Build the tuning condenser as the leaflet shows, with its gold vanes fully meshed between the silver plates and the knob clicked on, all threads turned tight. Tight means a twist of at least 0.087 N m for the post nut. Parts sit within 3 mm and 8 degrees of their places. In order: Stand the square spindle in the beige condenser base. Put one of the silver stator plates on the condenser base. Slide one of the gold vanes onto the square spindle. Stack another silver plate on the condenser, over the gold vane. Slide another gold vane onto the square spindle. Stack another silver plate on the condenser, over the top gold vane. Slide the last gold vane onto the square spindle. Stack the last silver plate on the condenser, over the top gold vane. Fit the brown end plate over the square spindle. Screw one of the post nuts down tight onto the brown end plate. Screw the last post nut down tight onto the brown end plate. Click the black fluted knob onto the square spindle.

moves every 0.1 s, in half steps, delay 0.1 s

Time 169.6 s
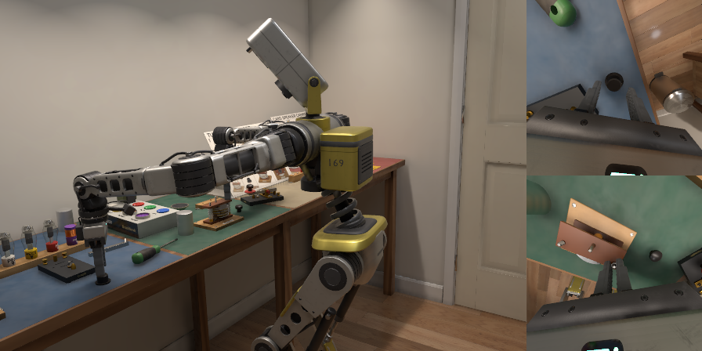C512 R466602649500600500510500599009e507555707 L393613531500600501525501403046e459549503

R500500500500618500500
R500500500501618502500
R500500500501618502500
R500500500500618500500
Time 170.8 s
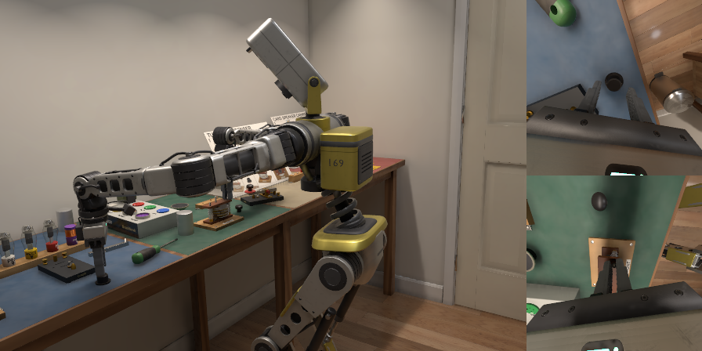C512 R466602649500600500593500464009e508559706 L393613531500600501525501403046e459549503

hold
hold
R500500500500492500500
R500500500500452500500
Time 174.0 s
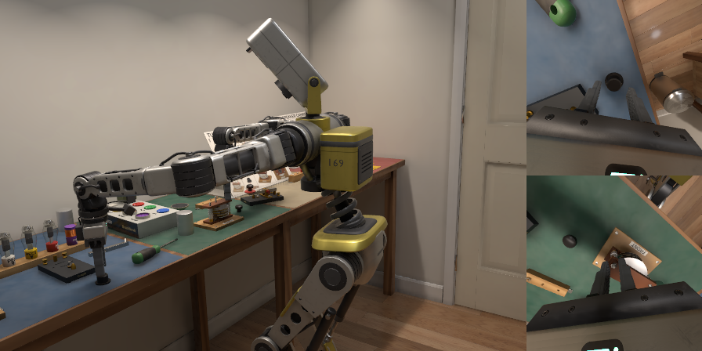C512 R466602648500600500516500401017e507551707 L393613531500600501525501403046e459549503

hold
hold
hold
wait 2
R500500500500508500500
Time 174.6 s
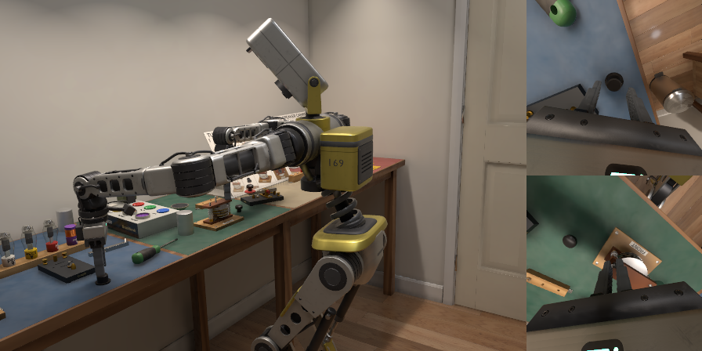C512 R466602649500600500516500401009e508551707 L393613531500600501525501403046e459549503

R500500500500550500500
R500498500500592500500
R500498500500614500500
R500498500500618500500
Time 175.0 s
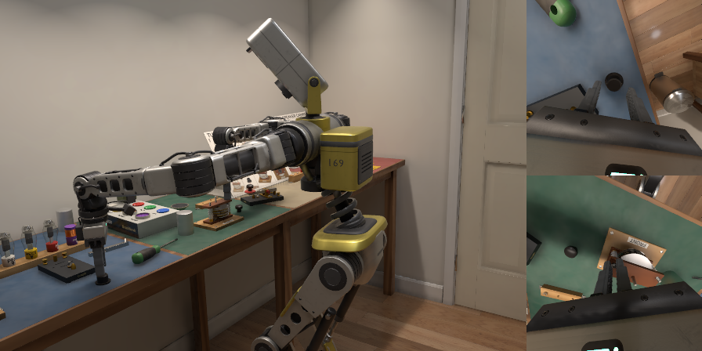C512 R466602649500600499481500402009e508551707 L393613531500600501525501403046e459549503

R500498500500618500500
R499498498502618499500
R499498498502618499500
R499498498501618502500
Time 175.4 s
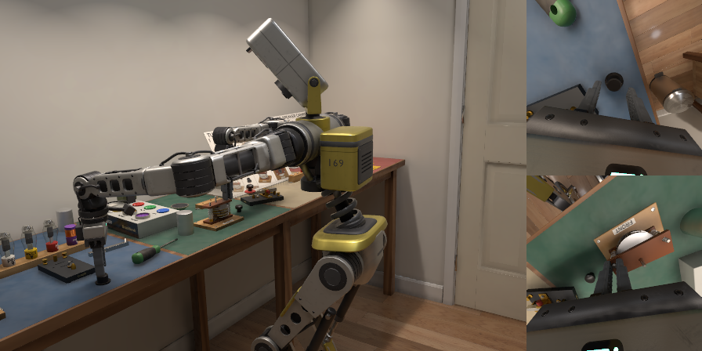C512 R466602649501600500413500451009e507552707 L393613531500600501525501403046e459549503

R500498500501618502500
R500500500500618500500
R499500498500618500500
R499500498501618502500
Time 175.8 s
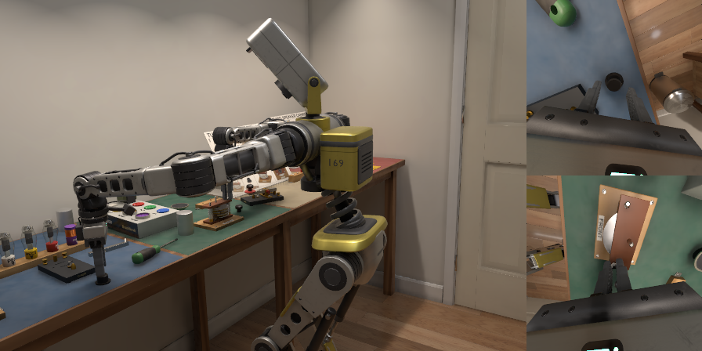C512 R466602649500600500406500535009e507553707 L393613531500600501525501403046e459549503

R499500498501618502500
R499500498500618500500
R499500498500618500500
R499500498501618502500
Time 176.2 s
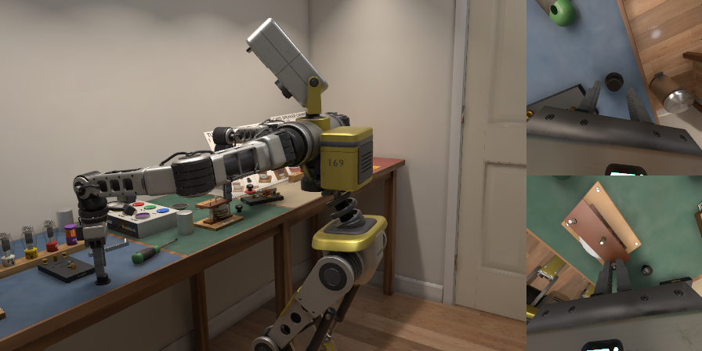C512 R466602649501600500467500594009e507554707 L393613531500600501525501403046e459549503

R499500498501618502500
R499500498500618500500
R499500498500618500500
R499500498501618502500
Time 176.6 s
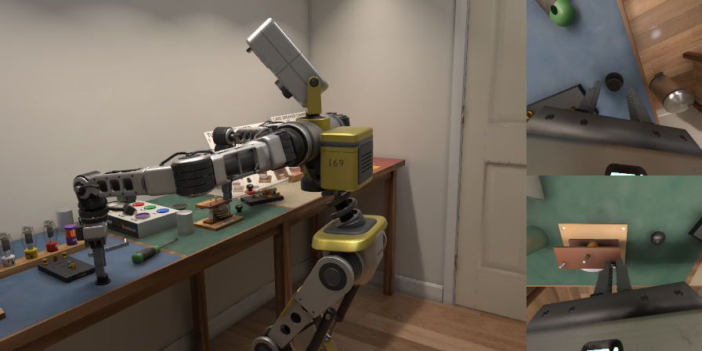C512 R466602649501600500551500586009e507556707 L393613531500600501525501403046e459549503

R499500498501618502500
R499500498500618500500
R499500498498618501500
R500500500498610501500
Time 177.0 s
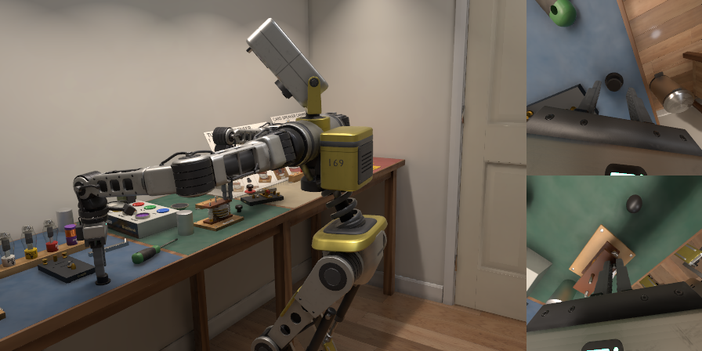C512 R466602649500600500599499516009e507557706 L393613531500600501525501403046e459549503

R500500500500570500500
R499500498500526500500
hold
hold
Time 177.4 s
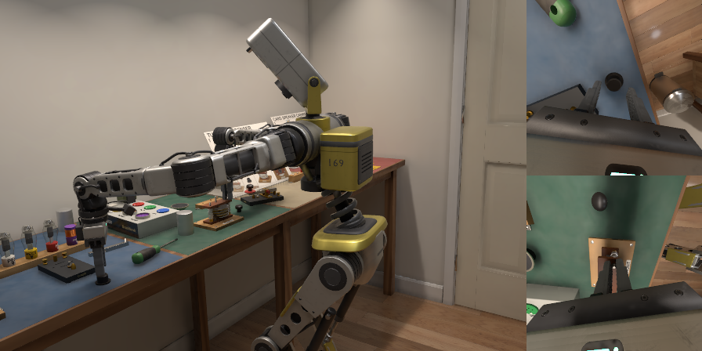C512 R466602649500600500593500464009e508559706 L393613531500600501525501403046e459549503

R500500500500500500510
R500500500500500500508
R500500500
hold
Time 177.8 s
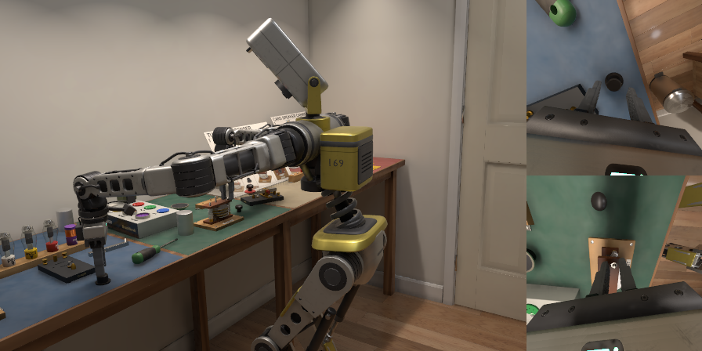C512 R466602648500600500593500464017e508559706 L393613531500600501525501403046e459549503

R500500500500492500500
R500500500500454500500
R500500500500412500500
R500500500500390500500
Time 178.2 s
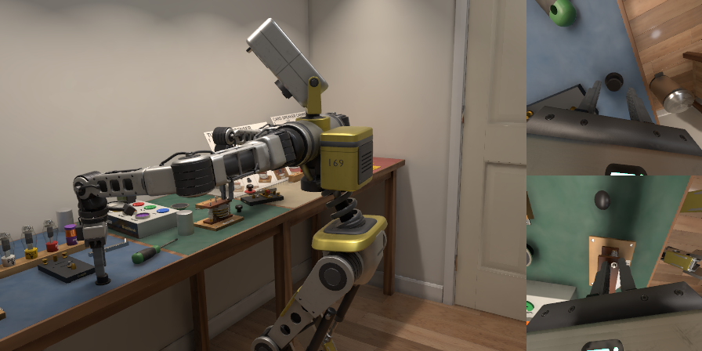C512 R466602648500600500597500477017e507558706 L393613531500600501525501403046e459549503

R500500500500386500500
R500500500500386500500
R500500500500386500500
R500500500500388500500
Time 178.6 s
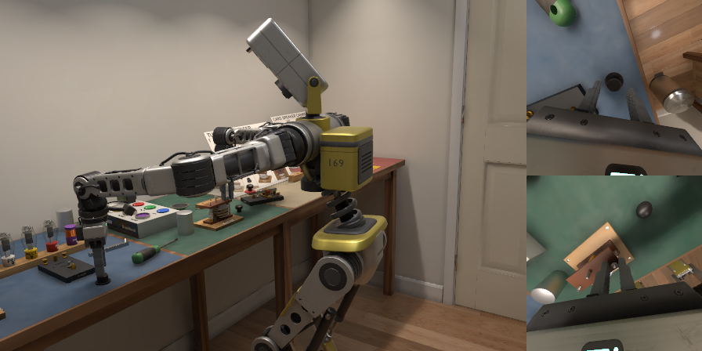C512 R466602648500600500583500556017e507557706 L393613531500600501525501403046e459549503

R500500500500388500500
R500500500500386500500
R500500500499386498500
R500500500499386498500
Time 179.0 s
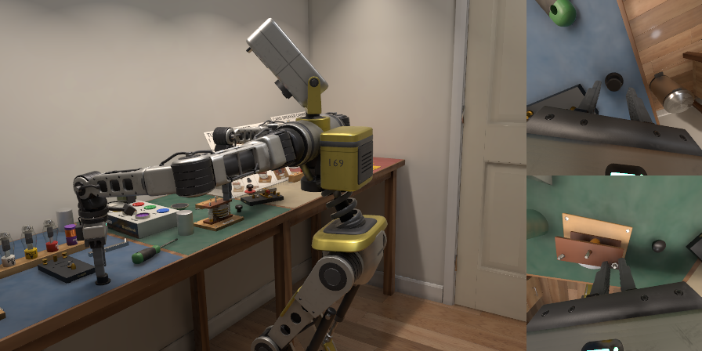C512 R466602648500600500514500599017e507555707 L393613531500600501525501403046e459549503

R500500500500386500500
R500500500500386500500
R500498500500388500500
R500498500500388500500
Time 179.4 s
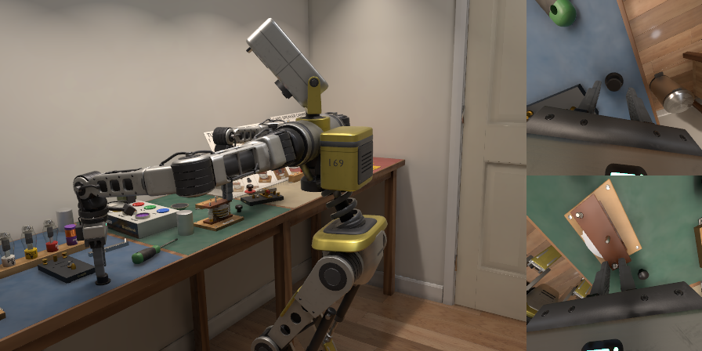C512 R466602648500600500436500576017e507554707 L393613531500600501525501403046e459549503

R500500500500386500500
R500502500500386500500
R500500500499386498500
R500500500499388498500
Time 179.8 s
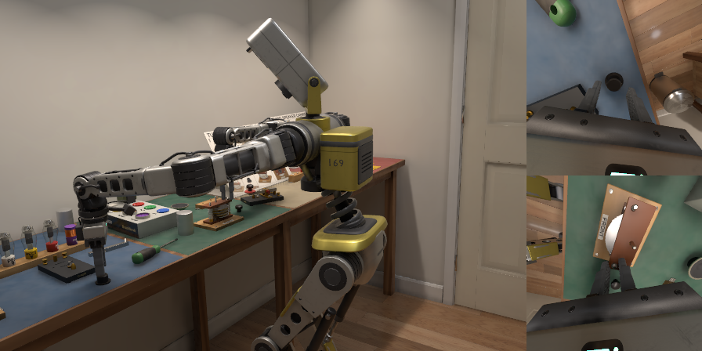C512 R466602648500600500400500504017e507552707 L393613531500600501525501403046e459549503

R500500500500394500500
R500500500500432500500
hold
hold
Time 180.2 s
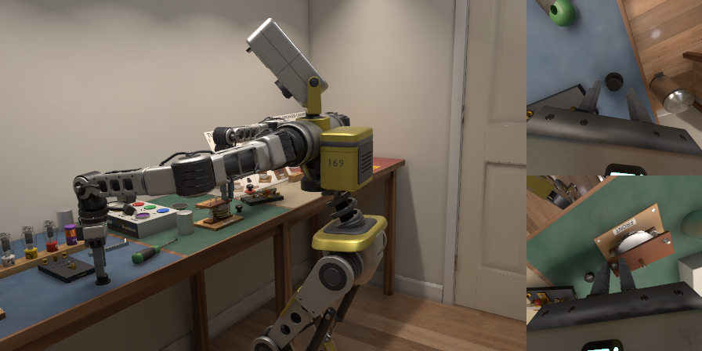C512 R466602648500600500422500438017e507552707 L393613531500600501525501403046e459549503

hold
R500500500500500500483
hold
hold
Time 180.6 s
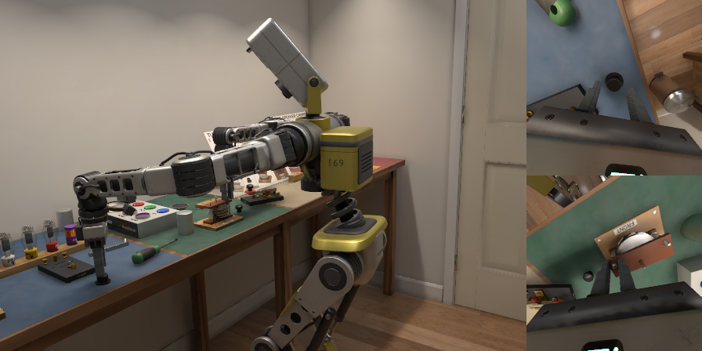C512 R466602649500600500422500437009e507552707 L393613531500600501525501403046e459549503

hold
R500500500500526500500
R500500500500570500500
R500500500500600500500
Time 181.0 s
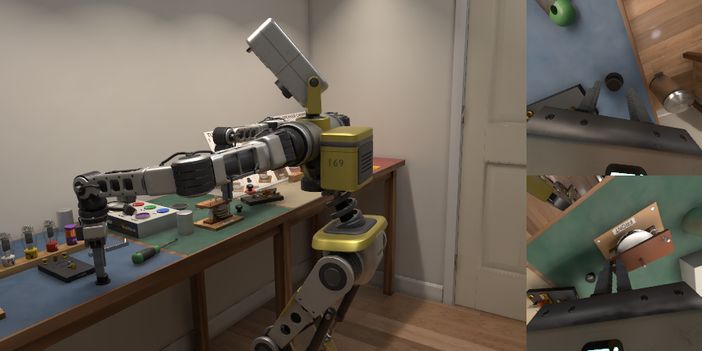C512 R466602649500600500414500449009e507552707 L393613531500600501525501403046e459549503

R500500500500610500500
R500500500501614502500
R500500500501614502500
R500500500500612500500
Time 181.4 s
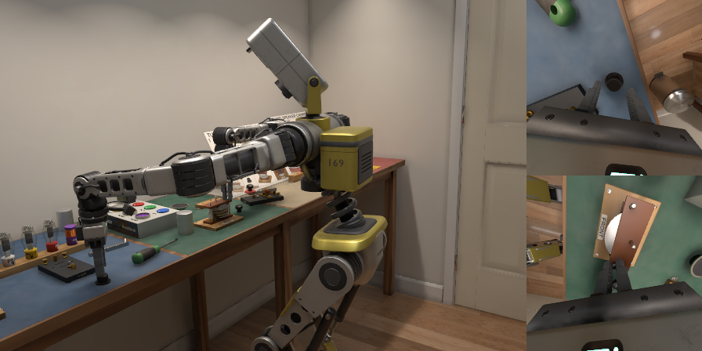C512 R466602649500600500404500527009e507553707 L393613531500600501525501403046e459549503

R500500500500612500500
R500500500500614500500
R500500500501614502500
R500500500501612502500
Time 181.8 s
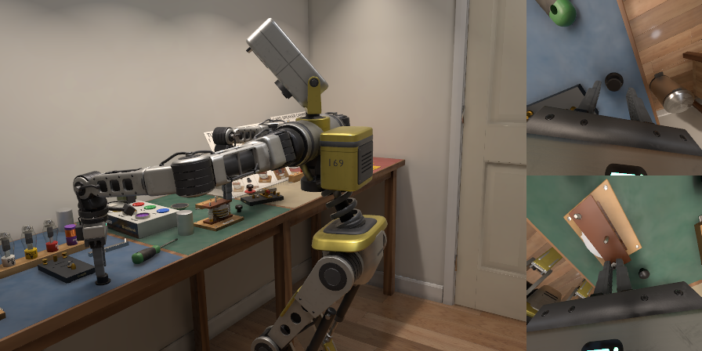C512 R466602649500600500456500590009e508554707 L393613531500600501525501403046e459549503

R500500500500612500500
R500500500500614500500
R500500500500614500500
R500500500500614500500
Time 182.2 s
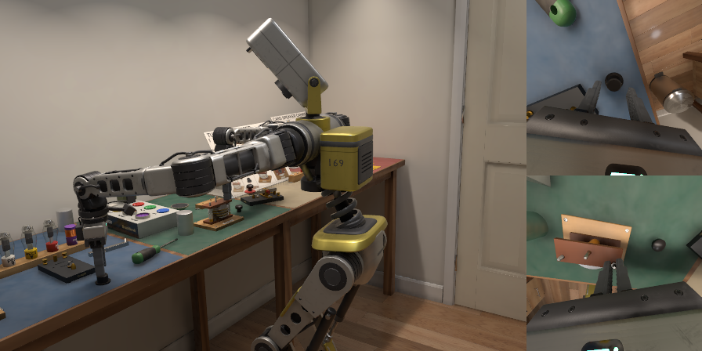C512 R466602649500600500537500593009e508555707 L393613531500600501525501403046e459549503

R499500498500614500500
R499500498500588500500
R499500498500544500500
hold
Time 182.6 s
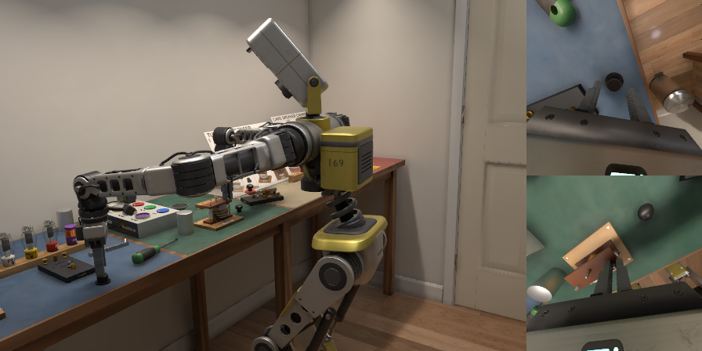C512 R466602649500600500588500548009e508557707 L393613531500600501525501403046e459549503

hold
R500500500500550500500
R500500500500590500500
R500500500500568500500
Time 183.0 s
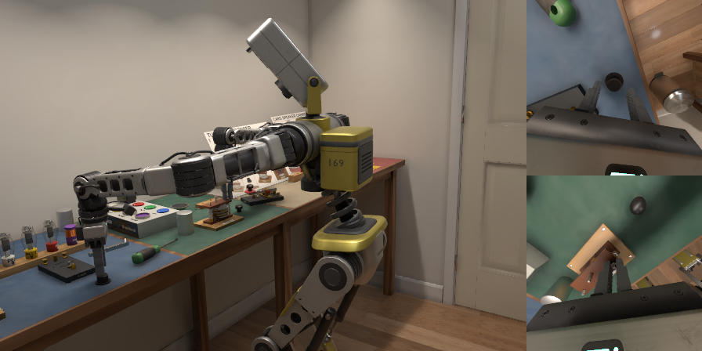C512 R466602649500600500597500525009e508557707 L393613531500600501525501403046e459549503

R500500500500528500500
hold
hold
R500500500500500500511
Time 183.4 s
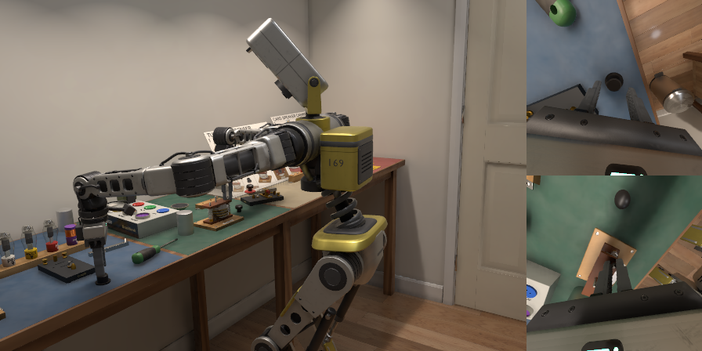C512 R466602648500600500600500505009e508558706 L393613531500600501525501403046e459549503

hold
hold
hold
R500496500 L500502500
R500482500 L500512500498500501500
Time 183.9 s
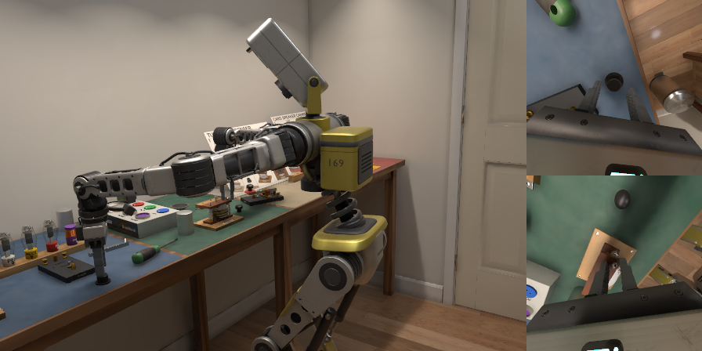C512 R466602648500600500600500505020e508558707 L393613531500600501525501403046e459549503

R500466500 L500524500
R498448505500490500500e498450505 L500530500
R496440515500478500500e502440508 L500530500
R491456533500456500500e511460515 L500522500
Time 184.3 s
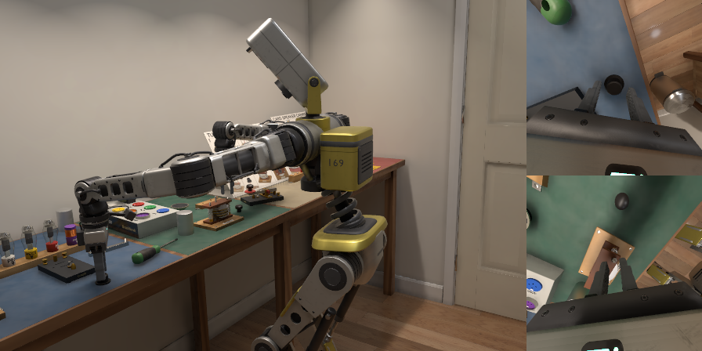C512 R466595649500600500600500508020e507553707 L393617531500600500525500403046e459550503

R489482547500436500504 L500512500
R486496559500420500500
R484500565500408500500 L500500500500500500466
R484502567502404499500
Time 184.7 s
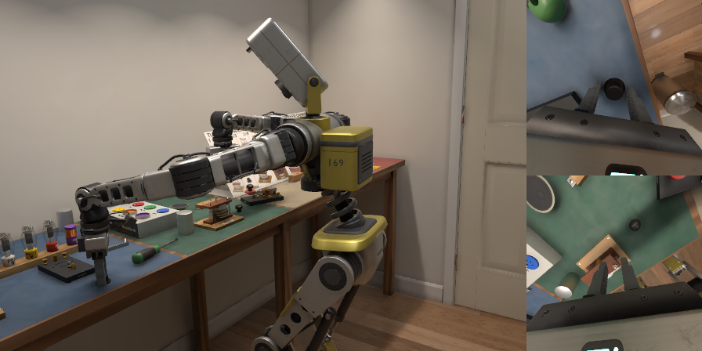C512 R463589658500600499587500549024e511547711 L393620531500600500525500403046e458550504

R485500568502404499500
R483500569500402500500
R483500567500402500500
R484502567500402500500
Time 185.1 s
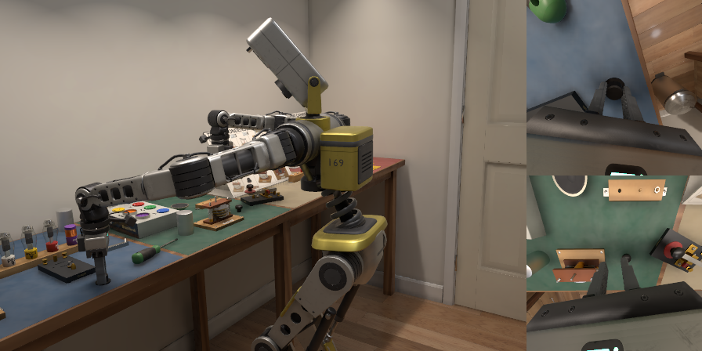C512 R460589673500600500534500594024e516548716 L393620531500600500525500403027e458550504

R484500567500402500500 L500498500
R483500567500404500500 L500482500
R483500567500404500500 L500462500
R483500567500402500500 L500452500
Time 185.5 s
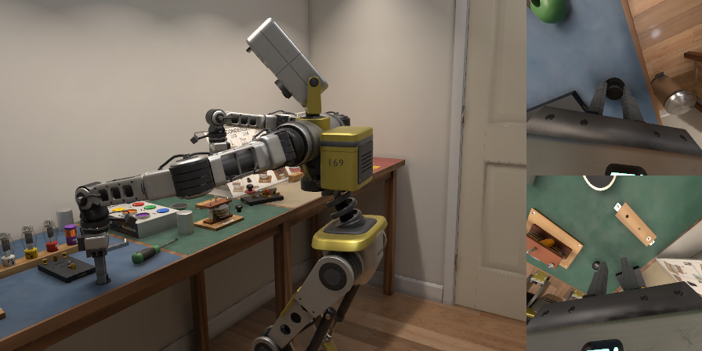C512 R456590687500600500464501593024e520547718 L393619531500600500525500403027e459550503

R484502567500402500500 L500456500
R484518565500406500500 L500474500
R486540559500414500500
R490572544500434500500
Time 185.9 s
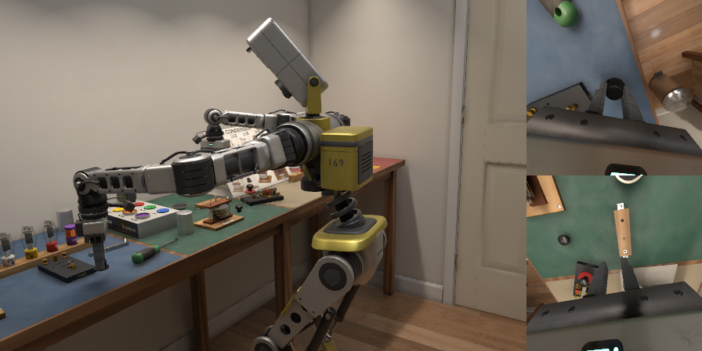C512 R453591702500600499412501548024e521547719 L393610531500600500525500403027e460549503

R493590528501458502500
R495578513501478502500
R498552505
R500524500
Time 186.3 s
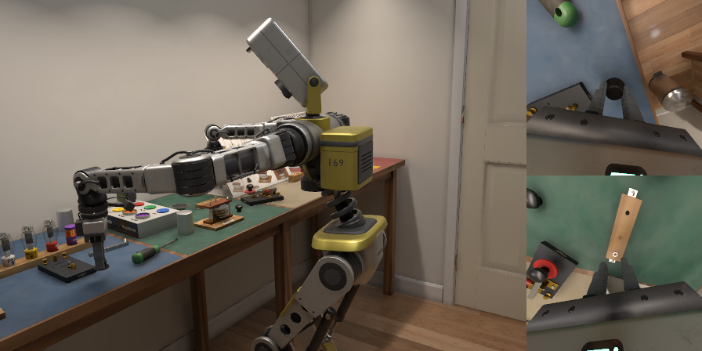C512 R451607709500600500401500515024e522554719 L393610531500600500525500403027e460549503

hold
hold
R498510496
R497520495
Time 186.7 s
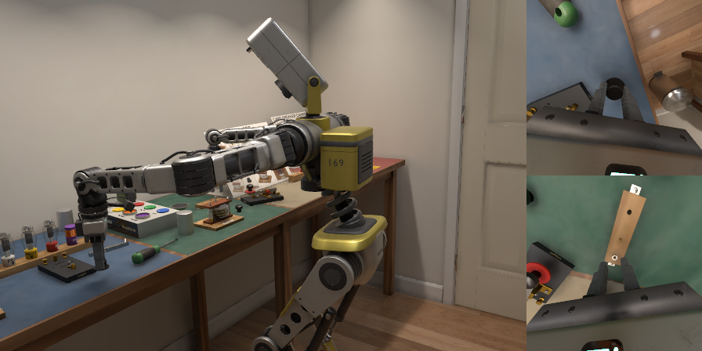C512 R451610709500600500401500515024e522555719 L393610531500600500525500403027e460549503

R498526496
R499524498
R499518498 L500498500
R500510500
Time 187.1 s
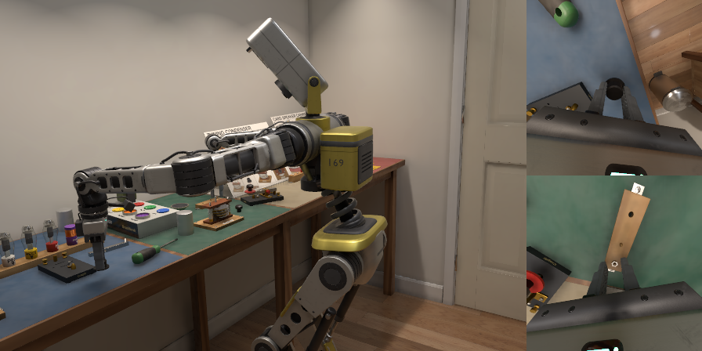C512 R450616708500600500401500515024e522558719 L393610531500600500525500403027e460549503

hold
hold
R500500500500500500476
hold
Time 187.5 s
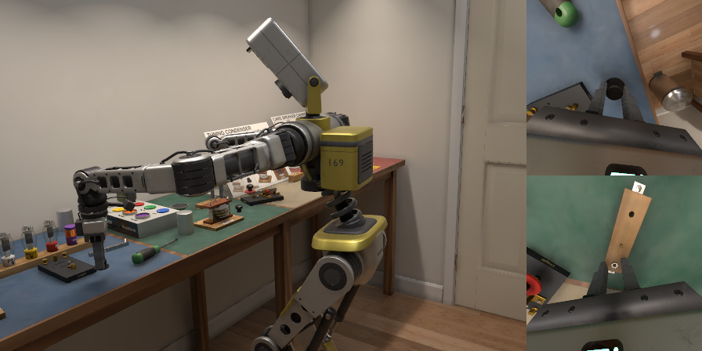C512 R450616708500600500401500515024e522558718 L393610531500600500525500403027e460549503

hold
hold
R500496500
R500480500
R500462500
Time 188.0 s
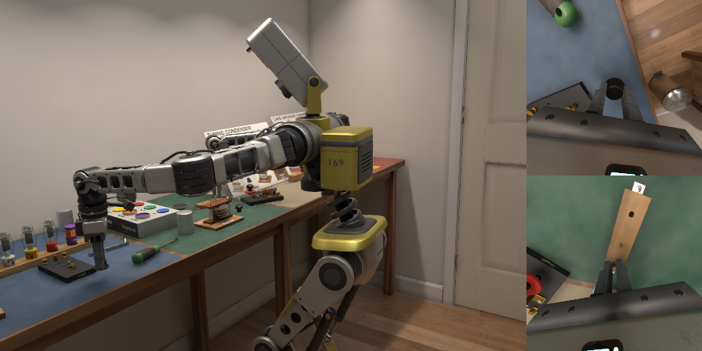C512 R450616708500600500401500515009e522558718 L393610531500600500525500403027e460549503

R500454500
R500456500
R500474500
R500490500
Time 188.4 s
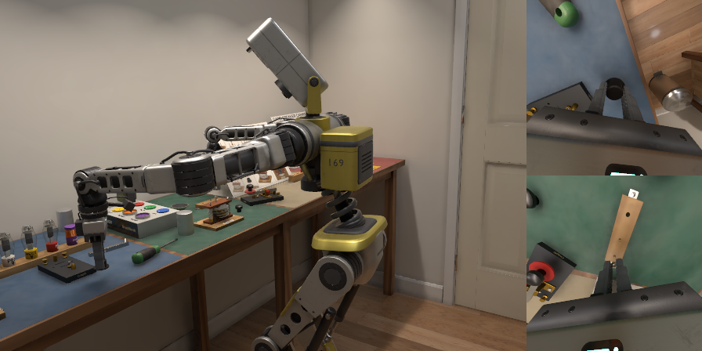C512 R450607708500600500401500515009e522554719 L393610531500600500525500403027e460549503

hold
hold
R499482498500498500500
R499460494502494499500
R499432478502482499500
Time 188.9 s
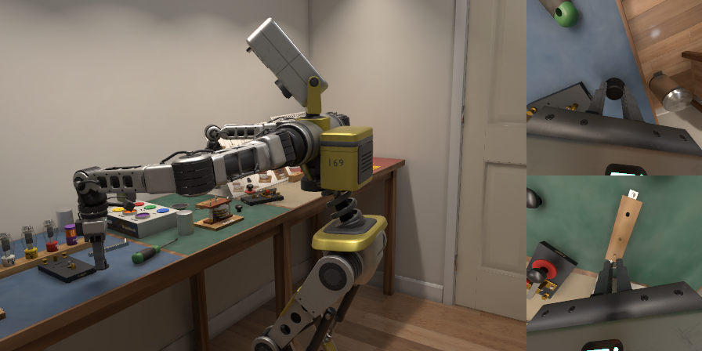C512 R450605708500600500401500514009e522553719 L393610531500600500525500403027e460549503

R499418461499466498500
R499434436497444499500
R500464419497426499500
R502488409499416498500
